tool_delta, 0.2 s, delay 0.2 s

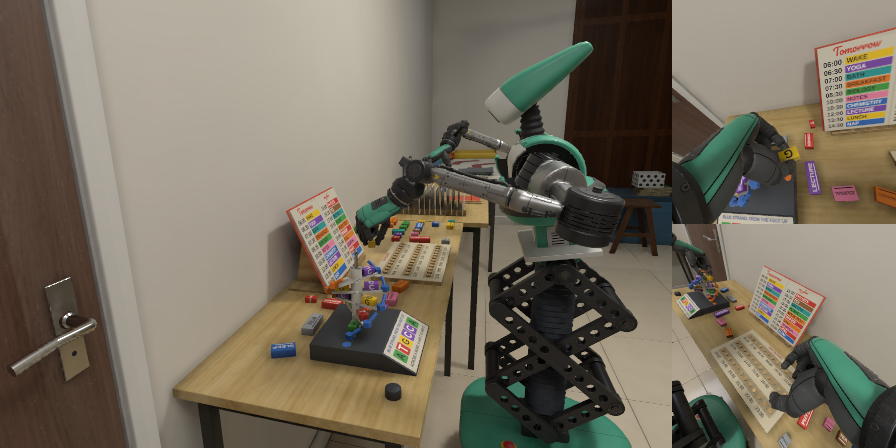R 364 249 1549, 6 90 -44, -99 0 -14, 25, tips 15 19 124, 15 74 125, 7 43 74, -10 40 66, -21 39 60. L 74 311 1022, -2 94 35, 100 1 2, 6, tips 16 -32 124, 16 -60 125, 7 -46 63, -10 -43 56, -22 -42 51. Base. Camera 519, -1 25 97, 100 4 0

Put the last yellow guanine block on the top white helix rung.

R434535510493500515501t500500500i500499500m500500500r500500500l500500500 L463473452489499527494t501489497i502510497m500500500r500501500l500500500 B500500500
